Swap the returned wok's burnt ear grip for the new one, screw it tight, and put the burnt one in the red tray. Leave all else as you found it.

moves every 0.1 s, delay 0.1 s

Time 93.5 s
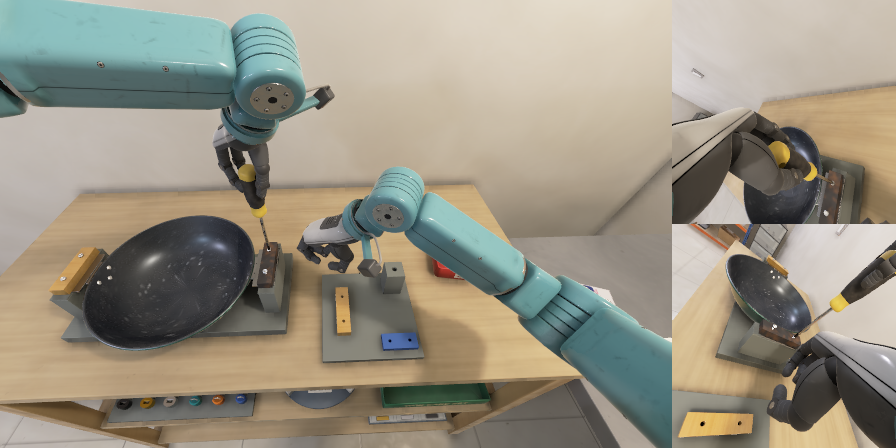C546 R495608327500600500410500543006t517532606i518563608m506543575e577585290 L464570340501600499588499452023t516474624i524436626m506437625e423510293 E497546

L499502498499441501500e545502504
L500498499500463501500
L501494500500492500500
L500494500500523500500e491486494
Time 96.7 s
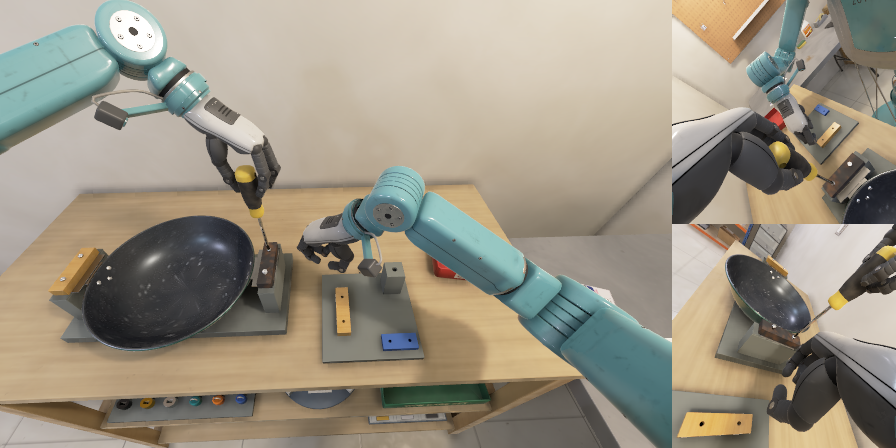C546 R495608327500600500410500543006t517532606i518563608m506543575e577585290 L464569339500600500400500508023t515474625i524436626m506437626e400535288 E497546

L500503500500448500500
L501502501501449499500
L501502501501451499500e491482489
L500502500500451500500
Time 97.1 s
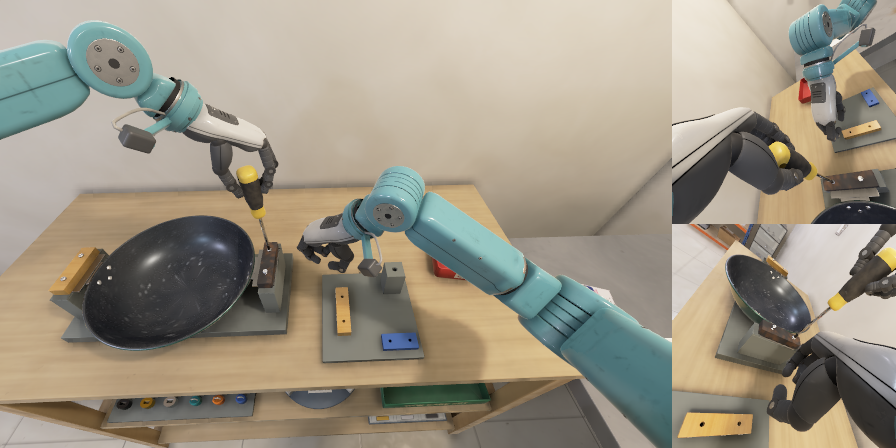C546 R495608327500600500410500543006t517532606i518563608m506543575e577585290 L465569339499600500417499444023t516474625i524436626m506437626e391530281 E497546

L500502500500450500500e508491505
L500503501500446500500
L500502502500442500500
L499502502500439500500e539485524
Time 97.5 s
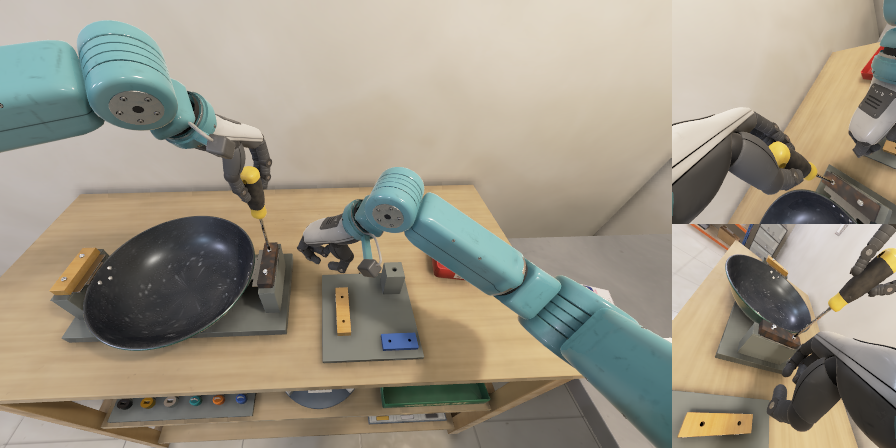C546 R495608327500600500410500543006t517532606i518563608m506543575e577585290 L465570339499600499475499403023t516474625i524436625m506437625e393525282 E497546

L499502501501438500500e547483523
L499502501500438501500e552480520
L499503500499438501500e558469513
L498503499499438501500e561462505
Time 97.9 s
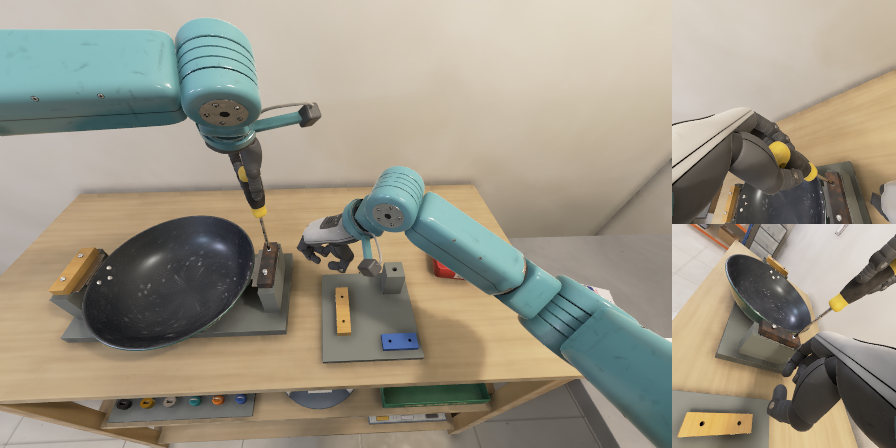C546 R495607327500600500410500543006t517532606i518563608m506543575e577585290 L465569340501600499558499419023t516474625i524436626m506437625e411518291 E497546

L498502499500438502500e556478504
L498502499500438502500e551496506
L499502499500441501500e544505506
L500498499500463501500
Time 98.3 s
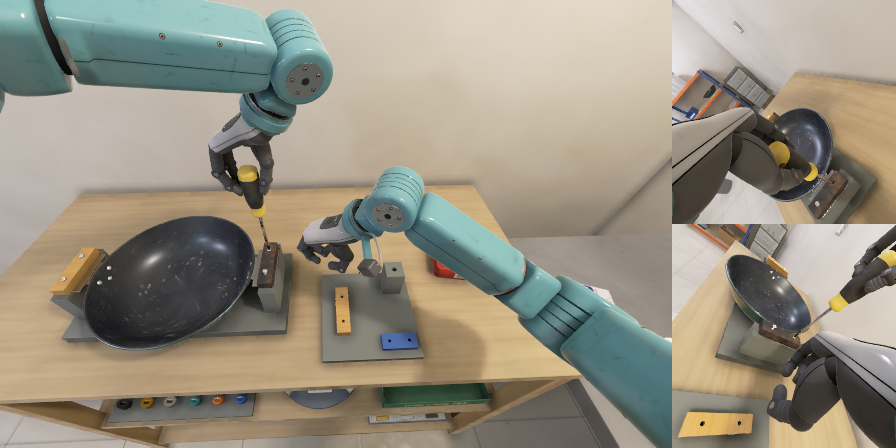C546 R495608327500600500410500543006t517532606i518563608m506543575e577585290 L464570340500600499599499483023t516474625i524436625m506437625e434509294 E497546

L501495499500491500500e511494498
L500495500500522500500e492483492
L500496501500546500500e476479489
L500498501500558500500e462485489
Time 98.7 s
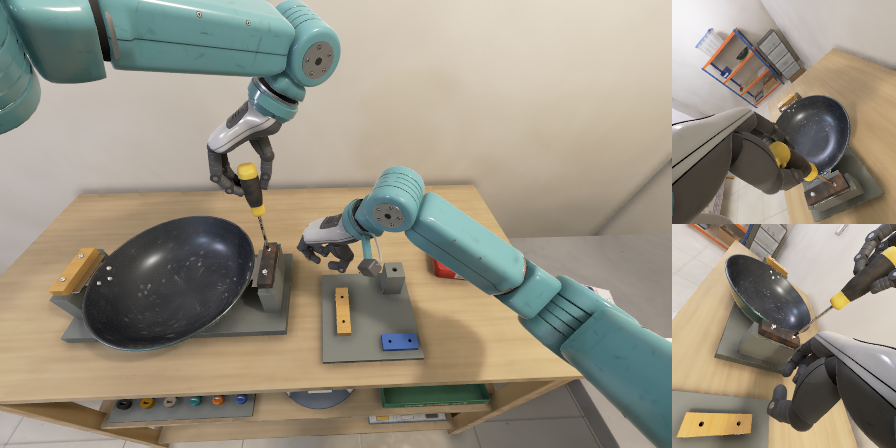C546 R495608327500600500410500543006t517532606i518563608m506543575e577585289 L464568339500600499599500513023t516474625i524436626m506437626e439506293 E497546

L500499501500560500500
L501500501500560500500
L502500500500560500500e450497483
L502499499500560499500
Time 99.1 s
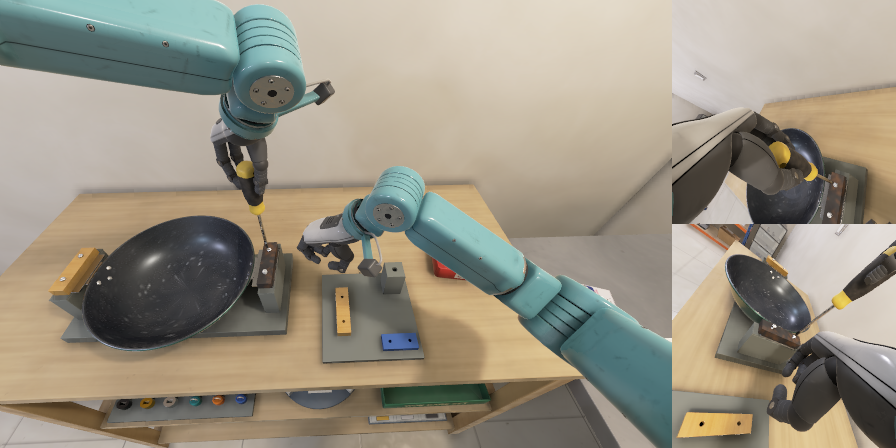C546 R495608327500600500410500543006t517532606i518563608m506543575e577585289 L464568340499600499575500434023t516474625i524436626m506437626e422502288 E497546

L501500499500559499500e448512481
L501501499499557500500
L501500499500555500500
L500500499500552499500e470521488
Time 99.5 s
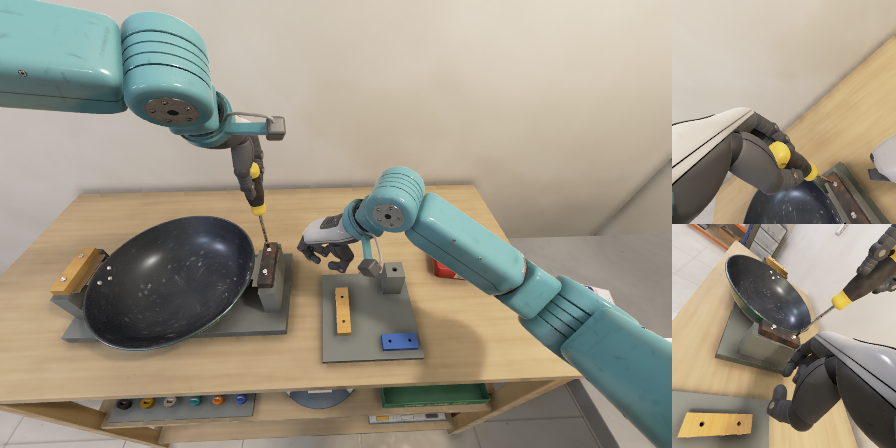C546 R495608327500600500410500543006t517532606i518563608m506543575e577585290 L465568340499600500509500400023t516474625i524436626m506437626e401506280 E497546

L499500499499548499500
L500500500499545500500
L500500500500545500500e492539509
L500500500500547500500e500550516
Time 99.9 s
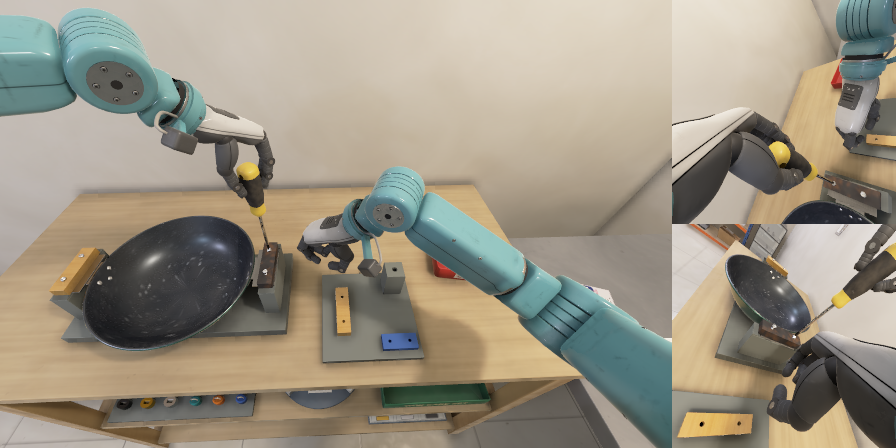C546 R495608327500600500410500543006t517532606i518563608m506543575e577585290 L465568339499600500440499420023t516474625i524436626m506437626e392515277 E497546

L497501499500551500500e511550521
L498501499500556500500
L499500499500547499500
L501499499500525500500t502479494i499512497
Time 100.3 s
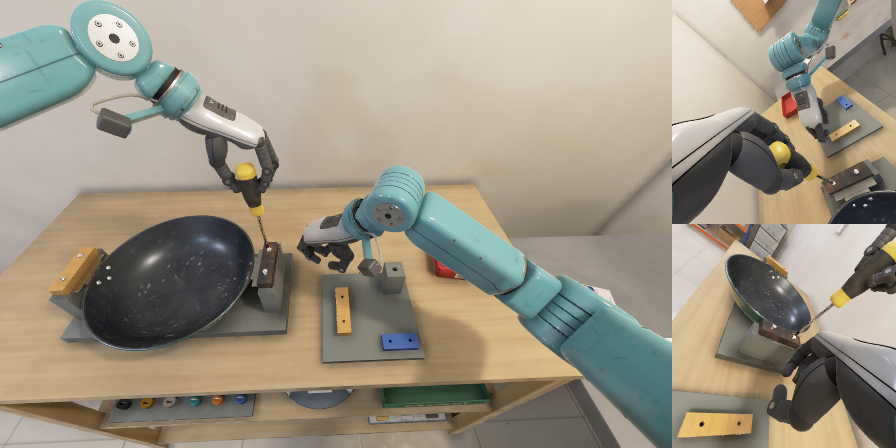C546 R495607327500600500410500543006t517532606i518563608m506543575e577585290 L465568338499600500402499478023t516474625i524436626m506437626e396533285 E497546

hold
hold
Lt502480494i498511496
L501500500t502482495
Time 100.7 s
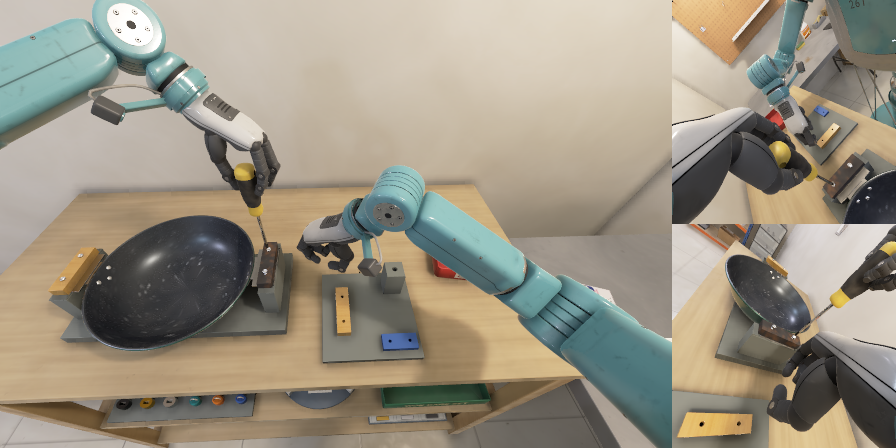C546 R495607327500600500410500543006t517532606i518563608m506543575e577585290 L464568338500600500401500511023t516474625i525436626m506437626e400534288 E497546

L501504500500499500500i498510497m499507497
L501507500500495500500
L500506501500476500500t502481495i498511497m500508497
L501503501500456500500t502480495e473489479
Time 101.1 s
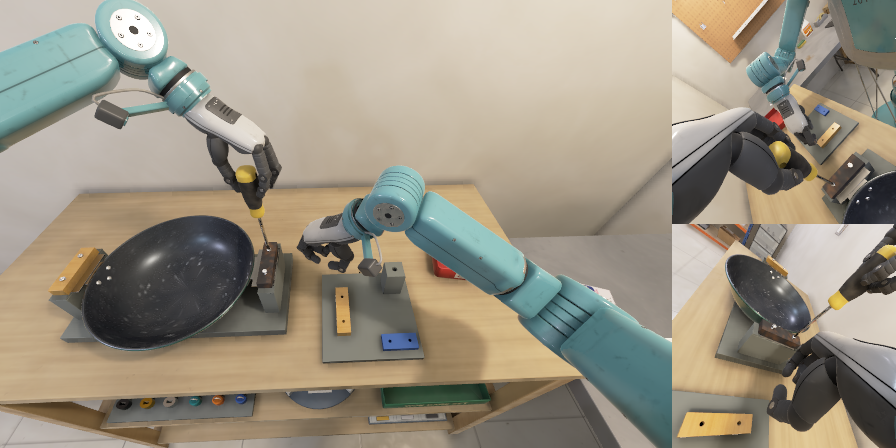C546 R495607327500600500410500543006t517532606i518563608m506543575e577585290 L465569338500600500400500508023t516474625i525436626m506437626e400534288 E497546

L500503501500448500500t502480494
L500502501500449500500
L501502502500451500500
L500502502500451500500
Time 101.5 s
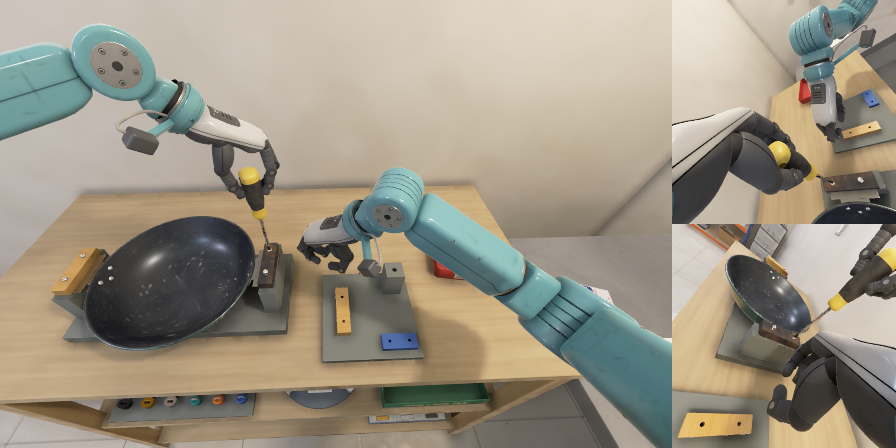C546 R495608327500600500410500543006t517532606i518563608m506543575e577586290 L465570339499600500417499444023t515474625i525436626m507437626e391530281 E497546

L499502501501451500500e506494504
L499502501501447500500
L499503502500441500500
L499502502500438500500e539484524
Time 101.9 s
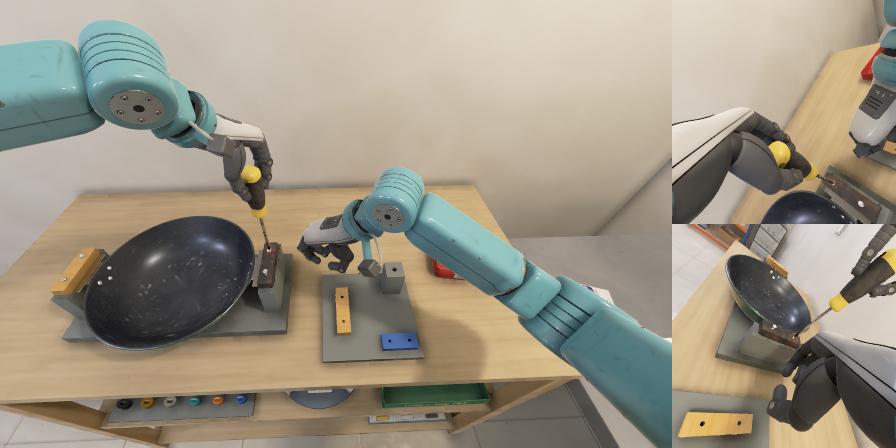C546 R495608327500600500410500543006t517532606i518563608m506543575e577585290 L465570340500600500474500403023t515474624i525436626m507437626e394525282 E497546

L498502501500438501500e546482522
L498502500500438501500e550483520
L498503499500439501500e555475514
L498502499499439501500e558468507
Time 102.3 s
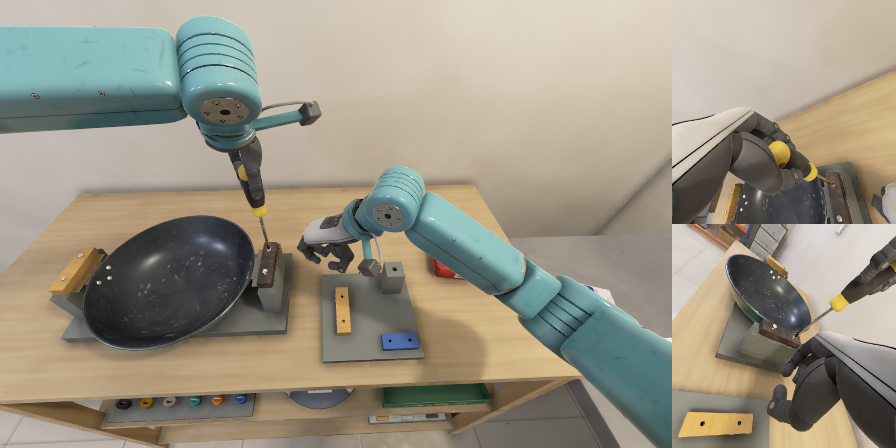C546 R495607327500600500410500543006t517532606i518563608m506543575e577585290 L464569340501600499559499419023t515474624i525436626m507437626e411518291 E497546

L498502498499438502500e557478505
L499502498500438501500e553491505
L500502498500441501500e543502504
L500498499500463500500
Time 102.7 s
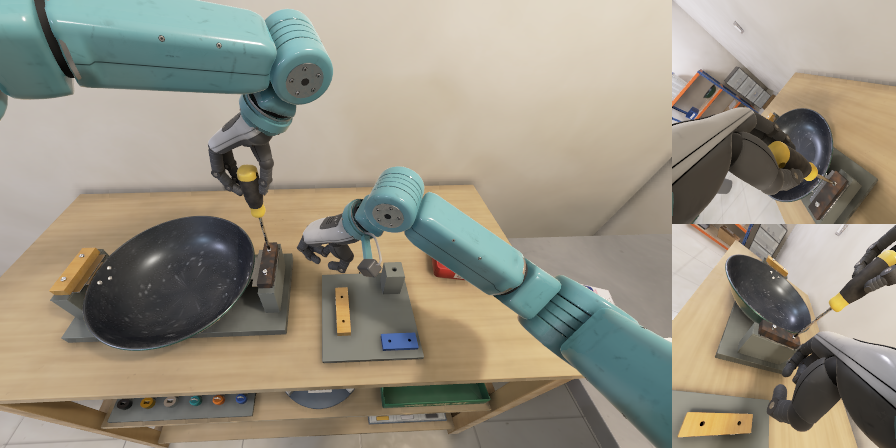C546 R495608327500600500410500543006t517532606i518563608m506543575e577585290 L464570340500600500600500494023t515474624i525436626m507437626e433509294 E497546

L500495500499491500500
L500495500500522500500t503480494i497512496m499509496
L500496501500546500500
L500498501500558500500e465480487
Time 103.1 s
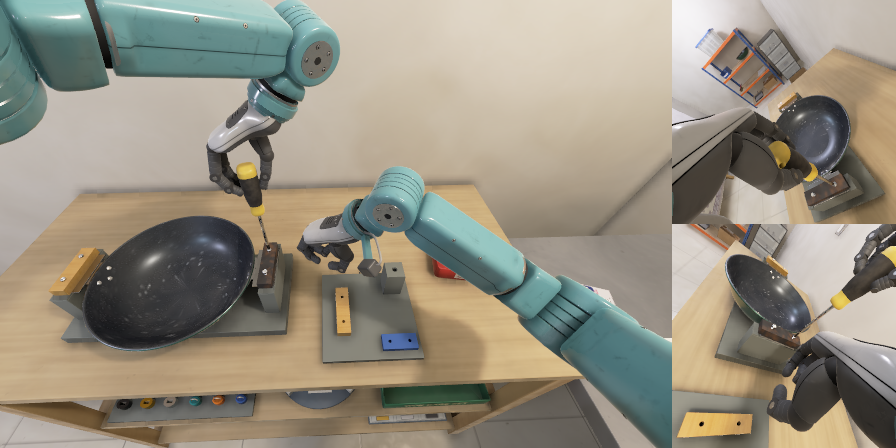C546 R495608327500600500410500543006t517532606i518563608m506543575e577585289 L464568339500600500599500513023t515474624i525436626m506437626e438508294 E497546

L501499501500560500500
L501500500500560500500t503478494i498513496
L502500500500560500500t503478493
L502500500500560500500
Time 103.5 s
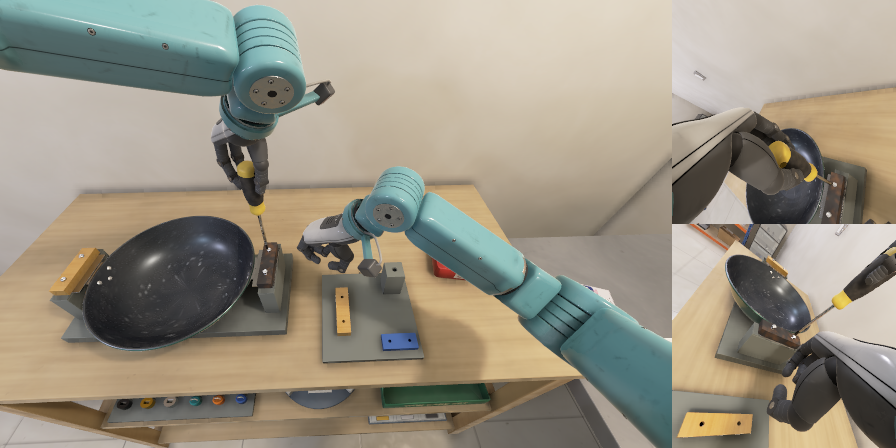C546 R495608327500600500410500543006t517532606i518563608m506543575e577585290 L464568340500600500575500434023t516474624i524436626m506437625e421503288 E497546

L501500499500559500500
L501500499499557500500e453517481
L501500499499555500500
L501500499500552499500
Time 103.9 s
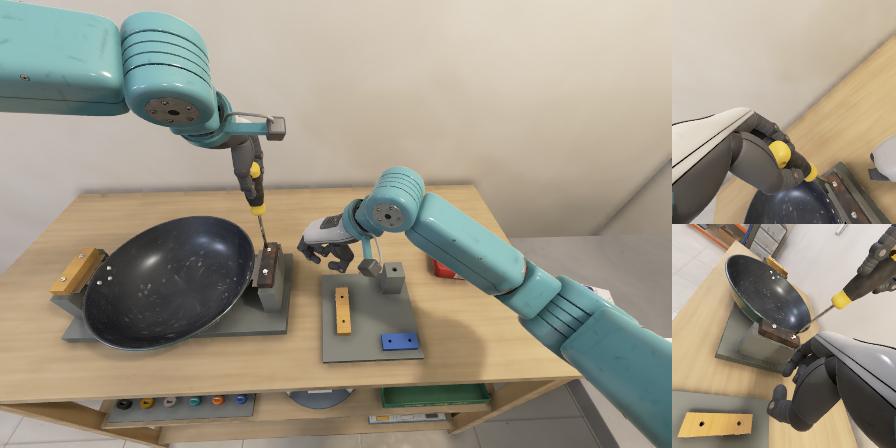C546 R495608327500600500410500543006t517532606i518563608m506543575e577585290 L465568340499600500498500400023t516474624i524436626m506437625e401508281 E497546

L500500499500549499500
L499500500499547499500t502479494
Re500501500 L500500500499547500500e495536508
L500500500500548500500e504546516
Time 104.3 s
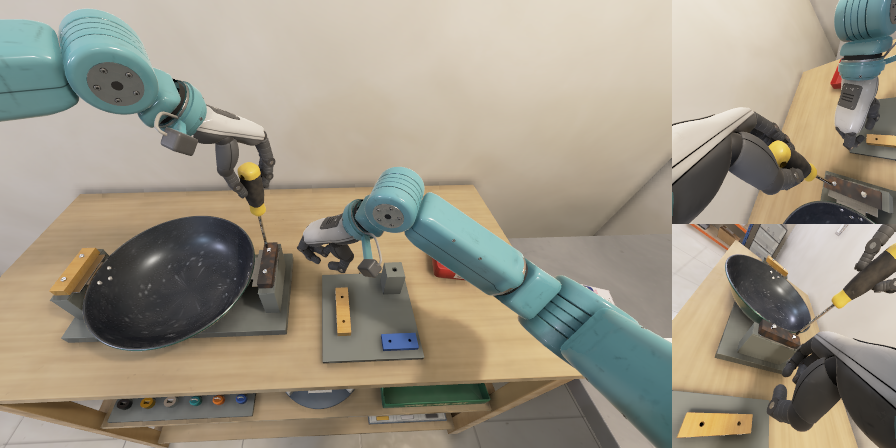C546 R495608327500600500410500543006t517532606i518563608m506543575e577585290 L465568339499600500439500421023t516474624i524436626m506437625e391518278 E497546

L499501499500551500500e515544521
L498501498500556500500
L499500498500545500500
L501499499500522500500
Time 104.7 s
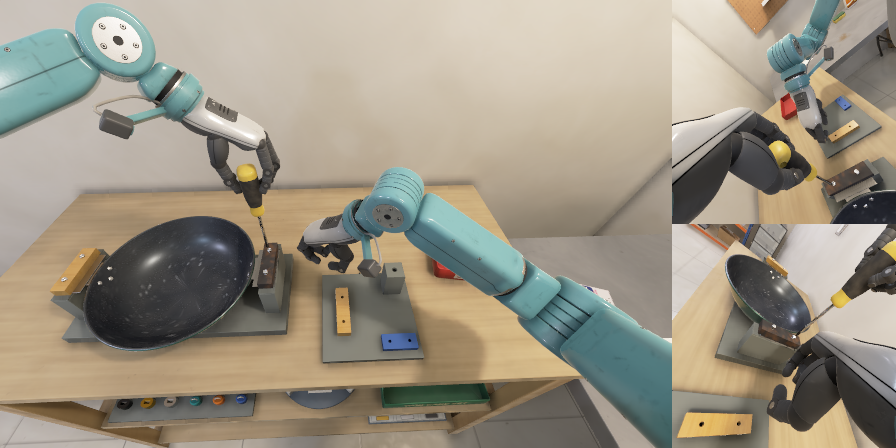C546 R495608327500600500410500543006t517532606i518563608m506543575e577586289 L465568339500600500400500491023t516474624i524436626m506437625e397534286 E497546

L500500500500506500500t501480494m500508497
hold
hold
L501503500501499501500
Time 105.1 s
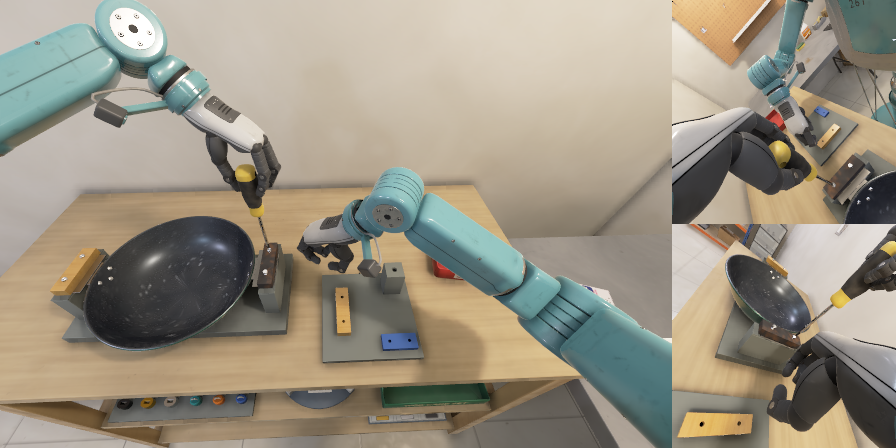C546 R495608327500600500410500543006t517532606i518563608m506543575e577586290 L465568339501600500401501511023t516474624i524436626m506437626e400535289 E497546

L501507499501494501500
L500506500500475501500
L500504501500454500500
L500504502500447500500t502479494
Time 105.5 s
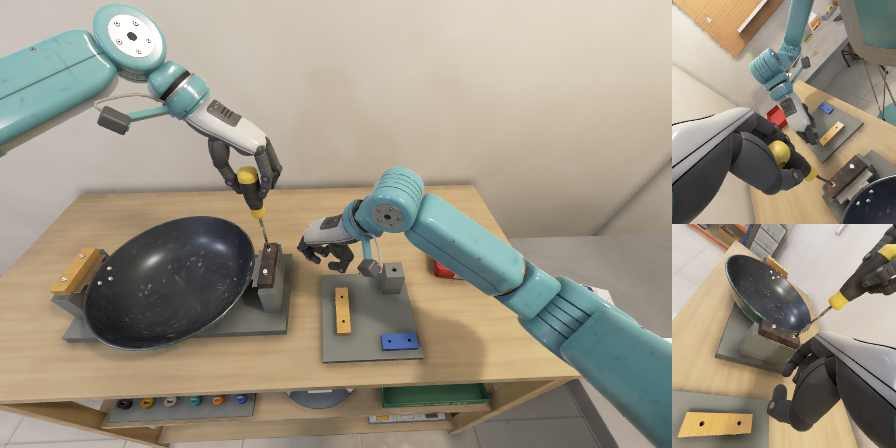C546 R495608327500600500410500543006t517532606i518563608m506543575e577586290 L465570339499600501400499496023t516474624i524436626m506437625e397535287 E497546

L501502501500449499500e484483485
L501502502500450499500
L500502502500451500500
L499502502500450500500e509495507
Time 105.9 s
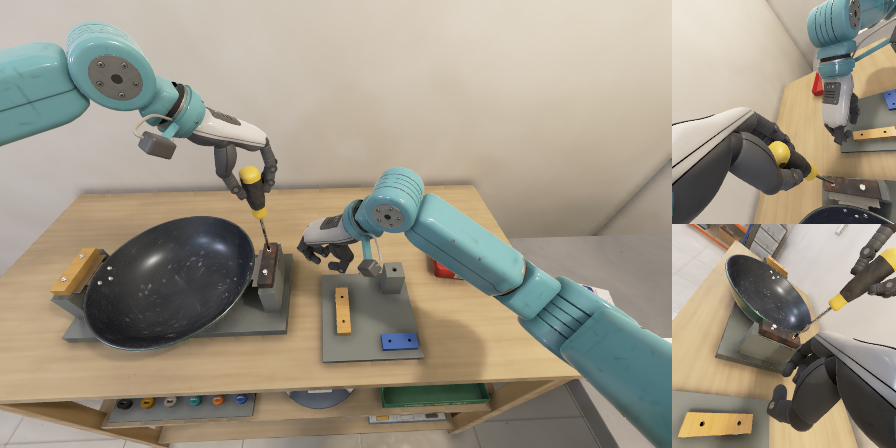C546 R495608327500600500410500543006t517532606i518563608m506543575e577586290 L465570339499600500423500436023t515474624i524436626m506437625e390529280 E497546

L499502502500446500500
L498502502500441500500
L498502501500438501500e540482523
L498502501500438501500
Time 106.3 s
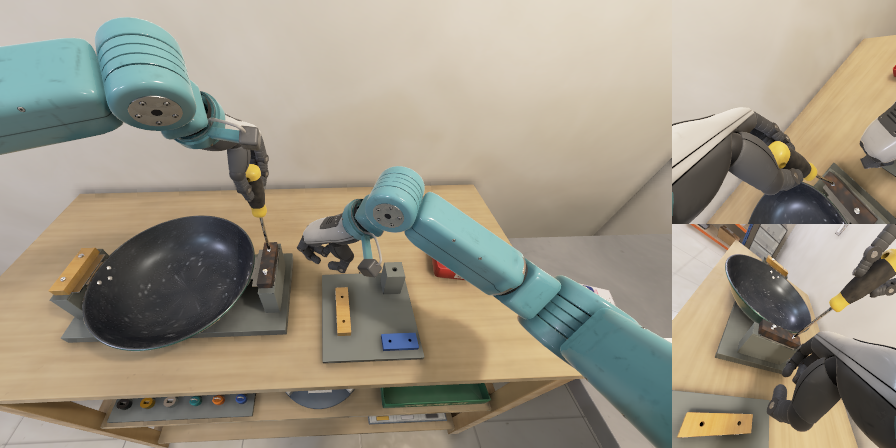C546 R495608327500600500410500543006t517532606i518563608m506543575e577585290 L465569340500600499498499400023t515474624i524436626m506437625e397526285 E497546

Re499500500 L498502500500438501500e551480520
L498503499500438501500e556467512
L498503499500438502500e559462505
L498502499500438502500e558474503
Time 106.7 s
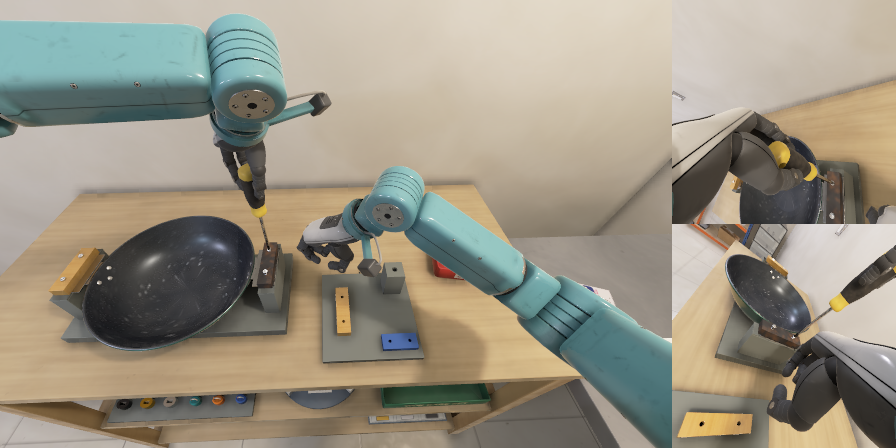C546 R495608327500600500410500543006t517532606i518563608m506543575e577586290 L464569340501600499576499435023t515474624i524436626m506437625e417515293 E497546

L499502499500438501500e551490503
L499501498500442500500e542502505
L500498499500466500500
L500495500500494501500
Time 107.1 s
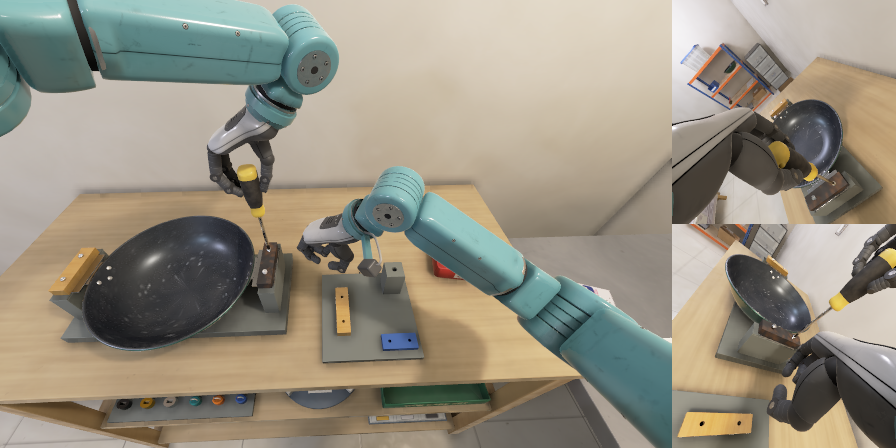C546 R495608327500600500410500543006t517532606i518563608m506543575e577586289 L464569339501600500599500516023t515474624i524436626m506437625e438509294 E497546

L499494501500525501500
L500496501500547500500e474480489
L500499501500558500500e463480486
L501500501500560500500
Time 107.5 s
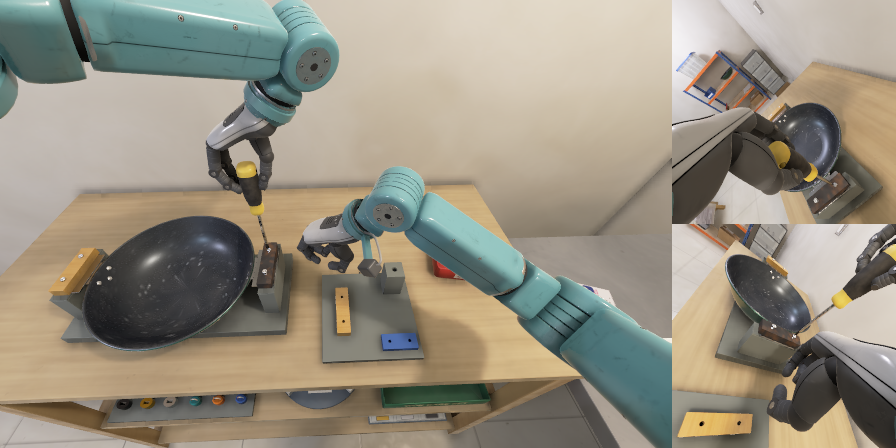C546 R495608327500600500410500543006t517532606i518563608m506543575e577586289 L464568339500600499600500501023t515474624i524436626m506437626e435506292 E497546

L501500501500560499500
L501500500500560499500
L502499499500560500500
L502499499500559500500e451514482
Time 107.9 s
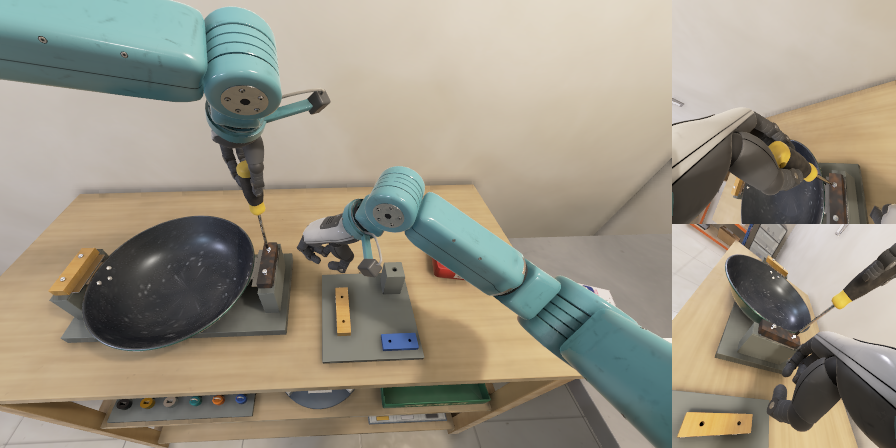C546 R495608327500600500410500543006t517532606i518563608m506543575e577586289 L464568340500600500557500418023t515474624i524436626m506437626e415503286 E497546

L501500499499557500500
L501501499499555500500
L500501499500552499500e471521488
L500500500500548499500
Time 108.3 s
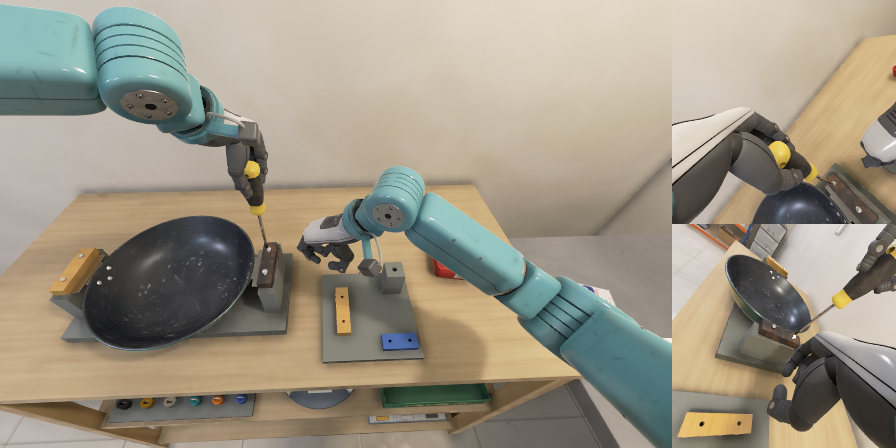C546 R495608327500600500410500543006t517532606i518563608m506543575e577586289 L465568339499600500477499403023t515474624i524436626m506437626e397510279 E497546

L500500500500546499500
Re500501500 L500500500499547500500e495540510
L499500499500548500500e503550517
L498501498500552500500e516547523
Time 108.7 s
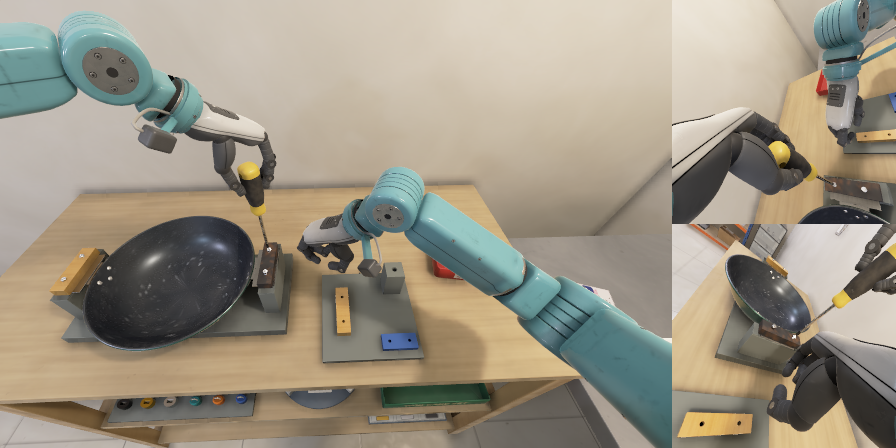C546 R495608327500600500410500543006t517532606i518563608m506543575e577586289 L465568339499600501426500433023t515474624i524436626m506437626e391522279 E497546

L498501498500556500500
L500500499500543500500
L501499500500520500500
hold
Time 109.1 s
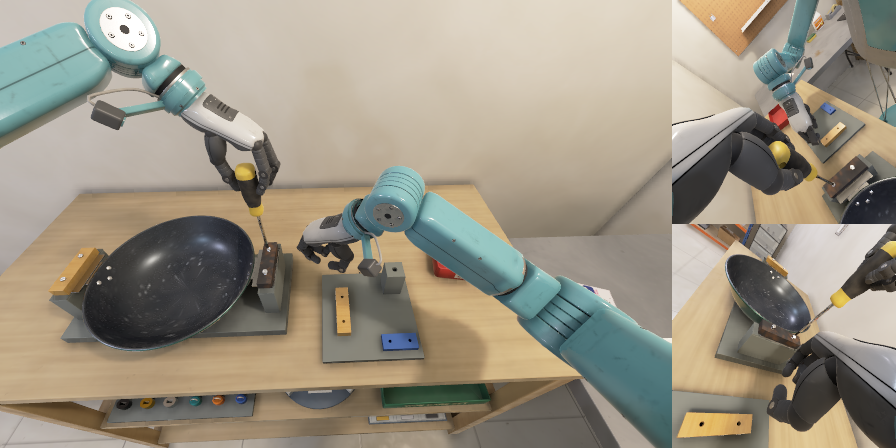C546 R495608327500600500410500543006t517532606i518563608m506543575e577586289 L465568338501600500400500506023t515474624i524436626m506437626e399535288 E497546

hold
hold
L501504500
L501508500500495500500
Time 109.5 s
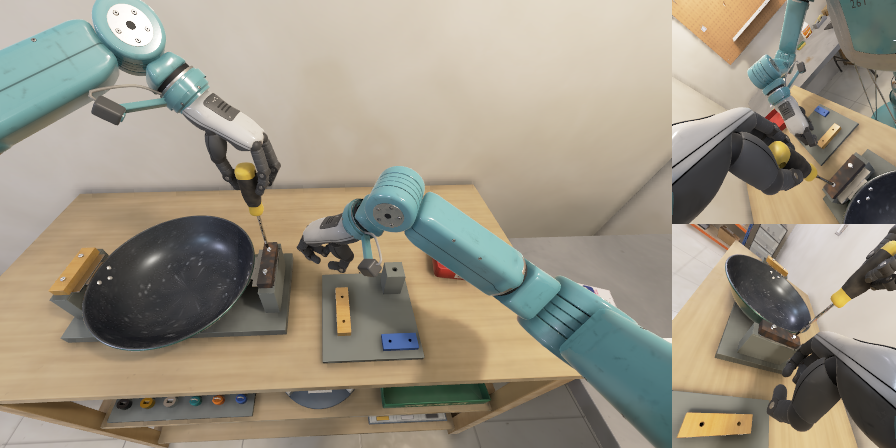C546 R495608327500600500410500543006t517532606i518563608m506543575e577586289 L465568338500600500401500510023t515474624i524436626m506437626e400535289 E497546

L501506501500475500500
L500503501500454501500e473490480
L500503501500447501500m500509496
L500502501500449500500
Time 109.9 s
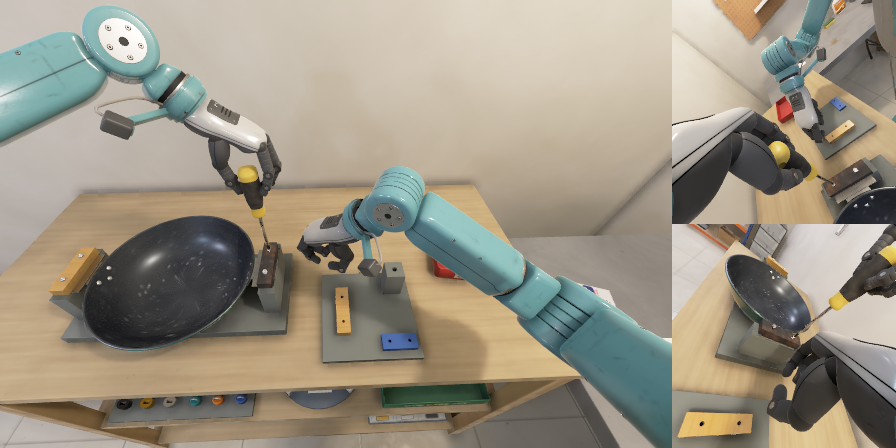C546 R495608327500600500410500543006t517532606i518563608m506543575e577586289 L465569339499600500403499477023t515474624i524436626m506437626e394534284 E497546

L500502502500451499500
L500502502501451499500
L499502502501450500500e509492506
L499502502500445500500
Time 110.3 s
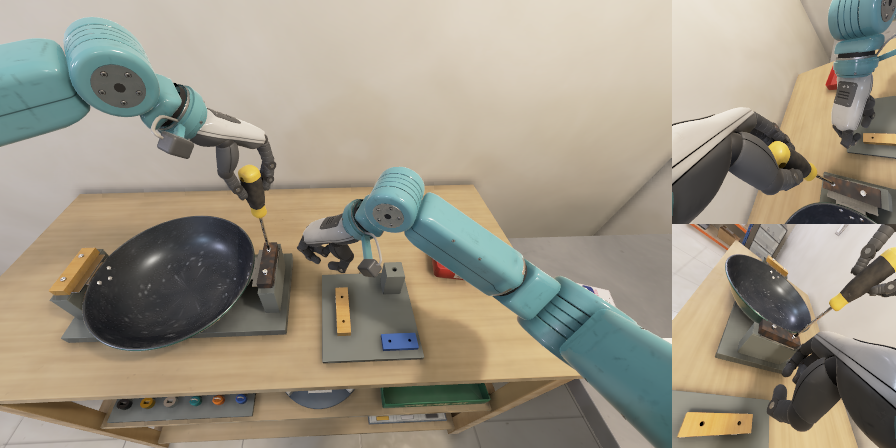C546 R495608327500600500410500543006t517532606i518563608m506543575e577586289 L465569339500600500442500418023t515474624i524436626m507437625e390528280 E497546

L499502502500441500500
L499502501500439501500e541484524
L498502501500438501500e547482524
L497502500500438501500e552478519
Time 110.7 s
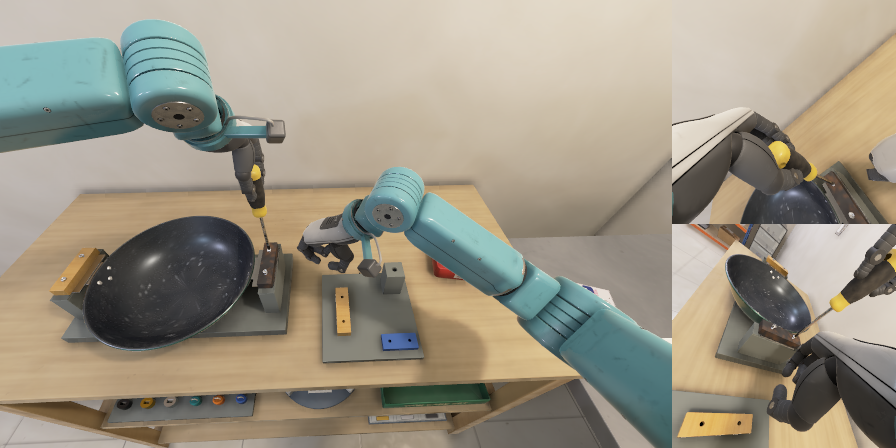C546 R495608327500600500410500543006t517532606i518563608m506543575e577586290 L465569340500600499520499402023t515474624i524436626m507437625e402523288 E497546

L498503499500438501500e556468512
L498502499500438502500e559464505
L498502499500438502500e558475503
L498502499500438501500t503478494m499510496e553490504
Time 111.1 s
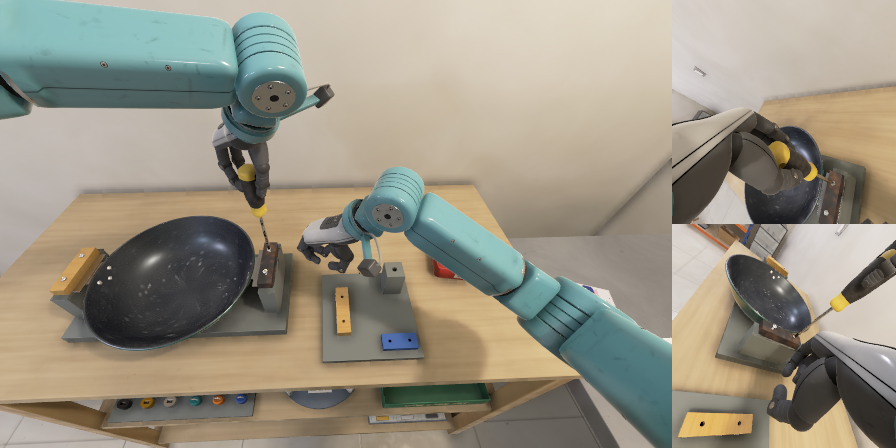C546 R495608327500600500410500543006t517532606i518563608m506543575e577586290 L464569340501600499583499444023t515474624i524436626m507437625e424511293 E497546

L499501498500442500500e541502504
L500498499500465500500
L500495500500494501500
L500494501500525501500
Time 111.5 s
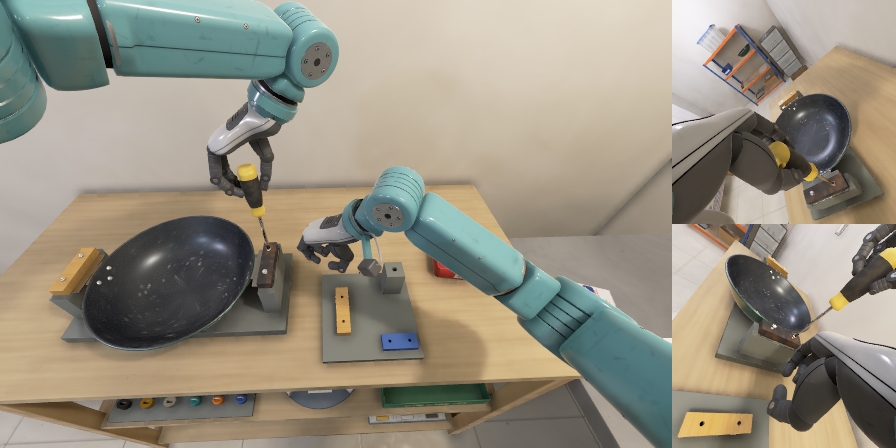C546 R495608327500600500410500543006t517532606i518563608m506543575e577586289 L464569339501600500597499523023t516474624i524436626m506437625e440509294 E497546

L500496501500548500500e475479489
L500499501500558500500e464479486
L500500501500560500500t502479494m500509497
L501500501500560500500
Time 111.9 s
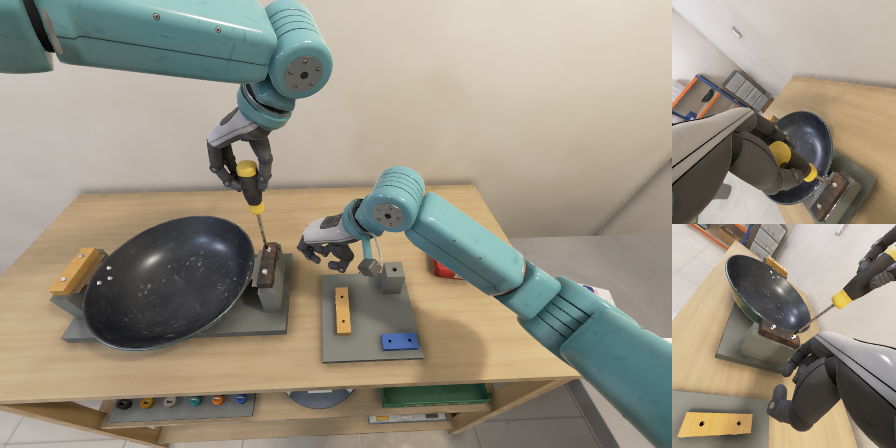C546 R495608327500600500410500543006t517532606i518563608m506543575e577586289 L464568340500600500595500470023t516474625i524436626m506437625e431503291 E497546

L502499500500560500500
L502499499500560500500
L502500499499559500500
L501500499499557500500t502480494i499512496m499508496e454518482
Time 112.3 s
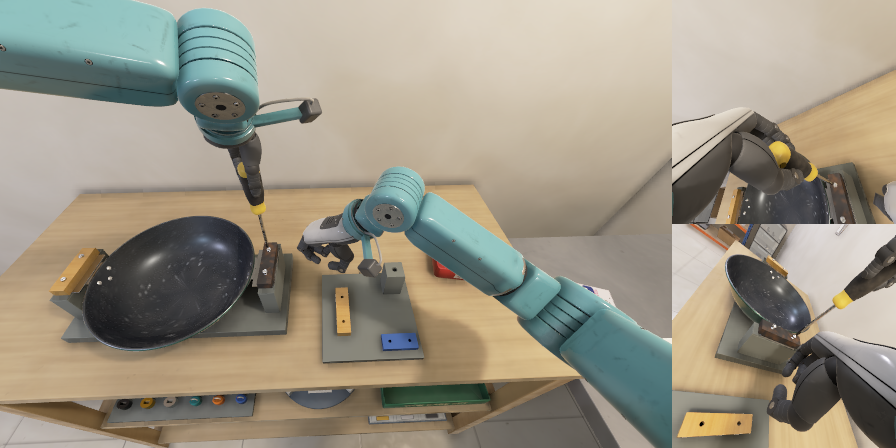C546 R495608327500600500410500543006t517532606i518563608m506543575e577586289 L465568340499600500537500407023t516474625i524436626m506437626e410503284 E497546

L501500499499555499500
L501500499500551499500
L500500499500547499500
L500500500500545499500
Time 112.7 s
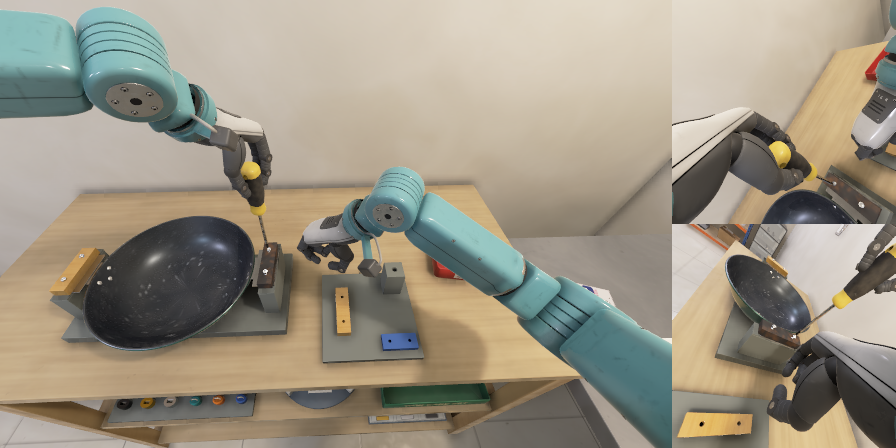C546 R495608327500600500410500543006t517532606i518563608m506543575e577586289 L465568339499600500460500409023t516474625i525436626m506437625e394512278 E497546

L500500500500546500500t502479494e494536509
L499501499500548500500e503545516
L498501498499551500500e515544522
L498501498500556500500
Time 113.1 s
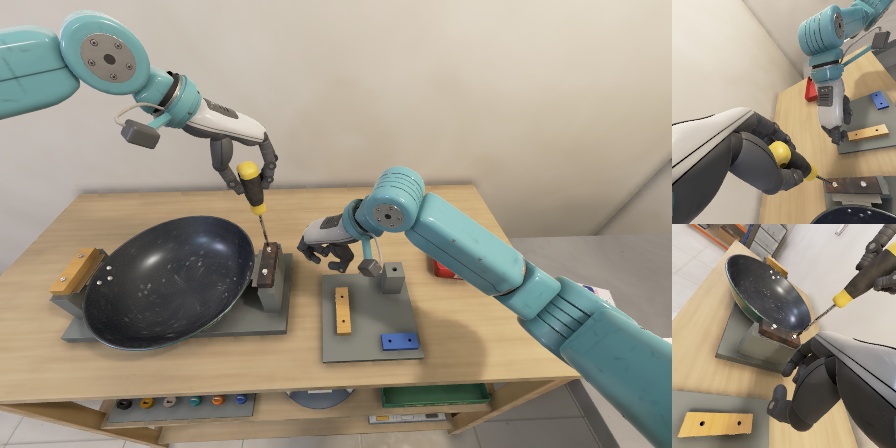C546 R495608327500600500410500543006t517532606i518563608m506543575e577586289 L465567339500600500412500453023t515474625i525436626m506437625e391526281 E497546

L500500498500545500500
L501500499500522500500
hold
hold
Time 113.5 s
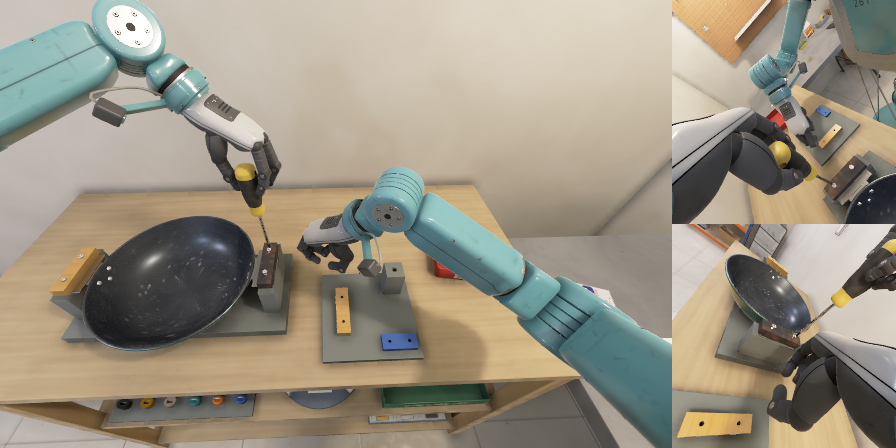C546 R495608327500600500410500543006t517532606i518563608m506543575e577586289 L465568338501600500400501509023t515474624i525436626m506437625e400534288 E497546

hold
L499500500
L498500500
L498504500
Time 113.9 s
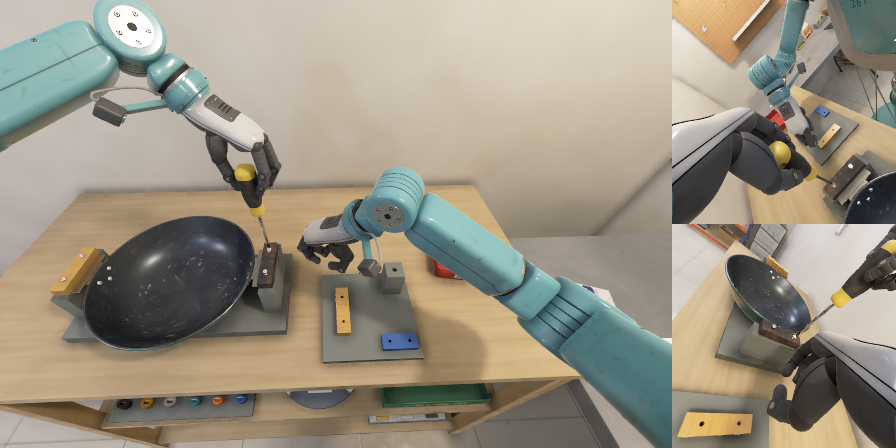C546 R495608327500600500410500543006t517532606i518563608m506543575e577586289 L465568338500600500401500510023t515474624i525436626m506437625e400534288 E497546

L499507500500496500500
L500506500500476501500
L501503501500456501500
L501503501500448500500t503478494i497512496
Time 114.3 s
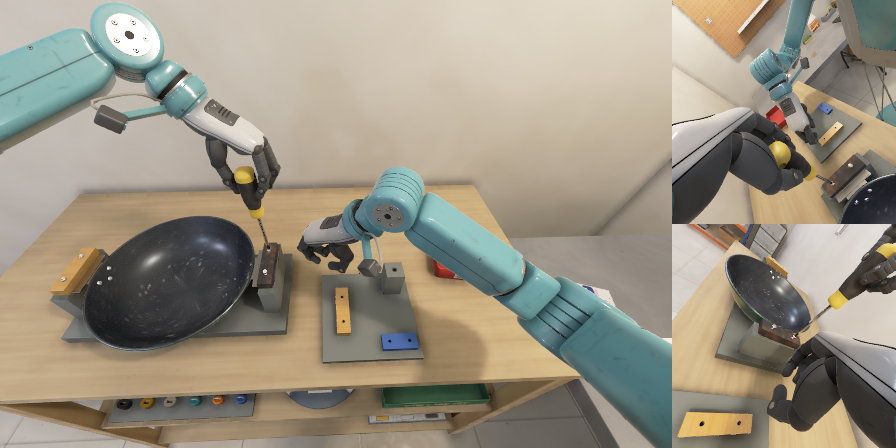C546 R495608327500600500410500543006t517532606i518563608m506543575e577586289 L464569338500600500400500504023t515474624i525437625m506437625e397535286 E497546

L502502501501449499500e482483483
L502502501501451499500t503477493i497513496m500509497
L501502501500451500500
L500502502500450500500t503476493e508494506
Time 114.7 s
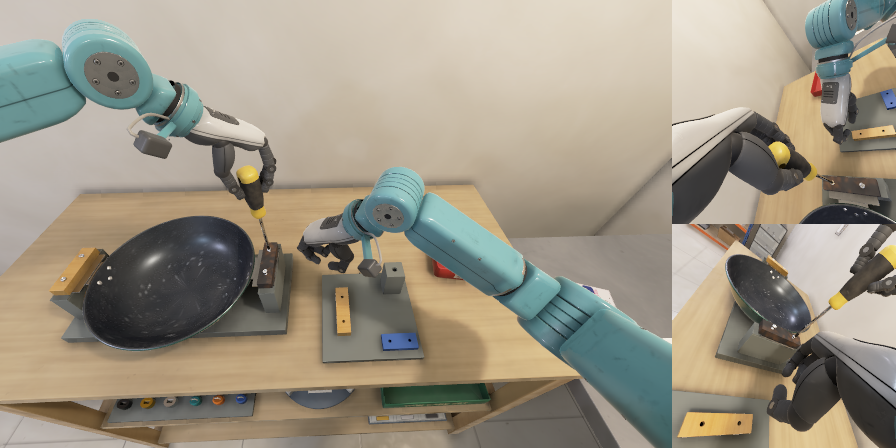C546 R495608327500600500410500543006t517532606i518563608m506543575e577586289 L465569339499600500428500431023t515474625i524436625m506437625e390529280 E497546

L500502502500446500500t503477493
L500502502500442500500
L499502502500439500500i498513496e539484523
L499502502501438501500e546483524
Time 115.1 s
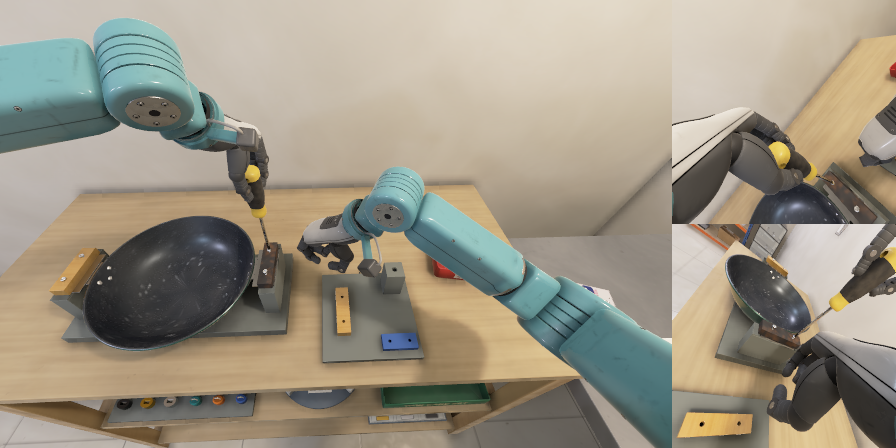C546 R495608327500600500410500543006t517532606i518563608m506543575e577586290 L465569339500600499496499400023t515474624i524436625m506437625e397525285 E497546

L498502501500438501500e553479520
L499503500500438501500e557469513
L498502499500438501500t503478494m500508497e558463505
L497502498500438501500e556476504
